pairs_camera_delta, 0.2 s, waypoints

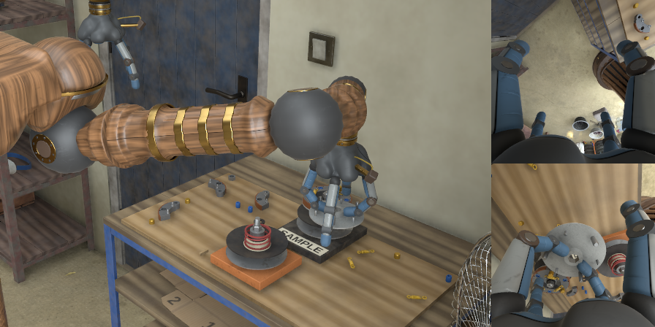R 205 113 1481, -1 90 43, -95 -15 28, 28, tips 0 -23 161, 115 0 177, 0 24 161, -117 0 176. L -400 -248 1862, -3 90 43, 87 24 -44, 195, tips 0 110 179, 110 0 179, 0 -110 179, -110 0 179. Camera 900, 2 -90 -43

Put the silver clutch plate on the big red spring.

R: position x=-51 y=-12 z=+1 rotation rx=-0.1 ry=-8.9 rz=-3.4 grip=-14 thumb thumb_x=+0 thumb_y=+15 thumb_z=-12 index index_x=+0 index_y=+0 index_z=+0 middle middle_x=-1 middle_y=-25 middle_z=-19 ring ring_x=+1 ring_y=+0 ring_z=+0 | L: position x=+0 y=+0 z=+0 rotation rx=+0.0 ry=+0.0 rz=-0.1
